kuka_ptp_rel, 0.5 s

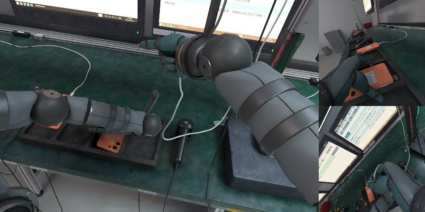R joints 126 69 -105 122 -79 36 -69, 444 -72 1196, 9 96 -26, 89 -19 -41, 0, tips 16 40 124, 17 56 126, 6 45 63, -10 43 56, -22 42 51. L joints 65 -16 -100 34 40 -109 168, 508 69 821, 39 30 -87, 27 -94 -20, 96, tips 15 14 121, 21 -90 125, 4 -153 102, -18 -145 98, -39 -125 83. Torso joints 729. Camera 70 -272 1409, 69 29 -66, 45 -89 8

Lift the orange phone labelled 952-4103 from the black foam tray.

R: PTP_REL {A1 -0.09, A2 0.00, A3 -0.11, A4 0.12, A5 -0.26, A6 -0.15, A7 0.15}
L: PTP_REL {A1 -2.16, A2 -1.95, A3 0.29, A4 -2.37, A5 -5.71, A6 -0.69, A7 0.50}
L: SET_thumb({thumb_x 3.3, thumb_y 0.6, thumb_z 0.1})
SET_torso({t1 1.4})
